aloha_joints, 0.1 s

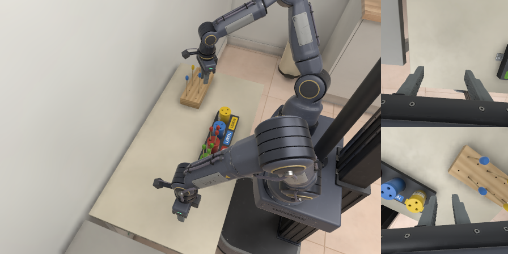R joints 15 33 29 96 -40 64 -6, 482 -198 220, 0 0 -100, 61 -79 0, 25. L joints 11 20 -13 119 -24 36 -4, 360 344 147, 0 0 -100, 0 -100 0, 70. Torso joints 582. Base. Camera 252 635 1023, 19 -56 -80, -94 -35 2
[0.188, 0.354, -0.231, 2.072, -0.420, 0.625, -0.067, 0.64, 0.261, 0.584, 0.499, 1.681, -0.698, 1.115, -0.107, 0.23, 0.582, 0.000, 0.000, 0.000]

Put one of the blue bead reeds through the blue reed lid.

[0.189, 0.358, -0.232, 2.073, -0.421, 0.620, -0.066, 0.64, 0.337, 0.632, 0.488, 1.564, -0.708, 1.144, -0.164, 0.23, 0.584, 0.000, 0.000, 0.000]
